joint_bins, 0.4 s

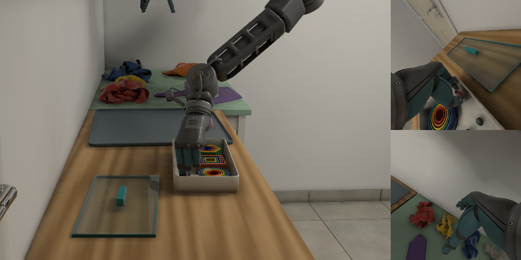R joints 47 86 -62 137 -135 61 -118, 432 -299 349, 1 1 -100, 100 0 1, 96, tips 15 -12 123, 21 106 124, 4 106 125, -13 107 122. L joints 13 59 -41 54 28 -41 90, 405 719 31, 0 0 -100, -30 -95 0, 12, tips 15 -26 125, 16 -60 126, 7 -45 64, -11 -42 58. Torso joints 546. Base. Camera 508 1805 447, -11 -96 -27, -99 11 2

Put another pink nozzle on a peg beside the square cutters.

128 128 128 128 128 128 128 255 128 128 128 128 128 128 128 128 128 128 128 128 112 151 133 167 132 114 140 46 128 126 128 128 126 128 128 129 134 129 129 132 128 128 128 128
